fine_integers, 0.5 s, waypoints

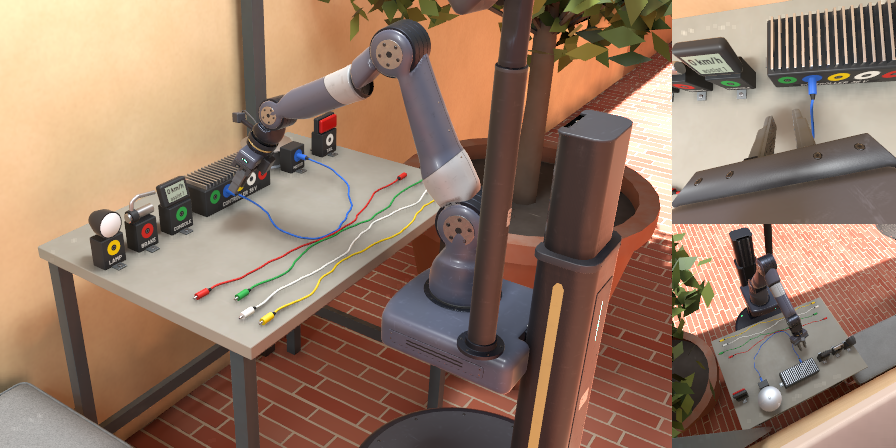R 622 79 100, 49 12 -87, 25 -97 1, 26. Base. Camera -562 1315 886, 52 -72 -46, -81 -59 1
62151,7885,9968,-29549,-3731,-7959,2592,0,0,0

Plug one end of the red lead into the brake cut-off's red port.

53454,19686,10980,-25858,-11863,-6880,2592,4,1,1
